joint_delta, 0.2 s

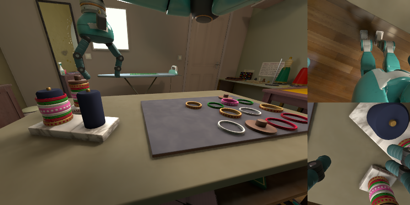R joints 104 48 -62 83 -88 100 144, 548 -107 167, 0 2 -100, -7 100 2, 72, tips 0 -46 145, 12 44 146, -12 44 147. L joints 105 68 -37 124 -57 115 0, 328 179 304, 0 0 -100, 0 -100 0, 126, tips 0 75 145, 12 -74 147, -12 -74 147. Torso joints 435. Base. Head -34 20. Camera 181 -52 192, 78 -53 -34, -56 -83 0

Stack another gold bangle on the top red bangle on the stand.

R457584513575509492483499t500499500i500500500m500500500 L500500500500500500500500 B500500500 E501500
